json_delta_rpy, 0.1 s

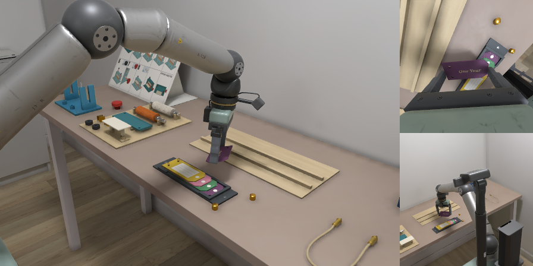R 652 -63 875, -11 2 -99, -82 -57 8, 101. Base. Camera 41 -652 1315, 62 67 -42, 73 -68 0

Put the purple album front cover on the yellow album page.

{"arm": {"position": {"x": -8.5, "y": 9.1, "z": -2.1}, "rotation": {"roll": 1.1, "pitch": 1.0, "yaw": 6.7}, "grip": 0.89}}
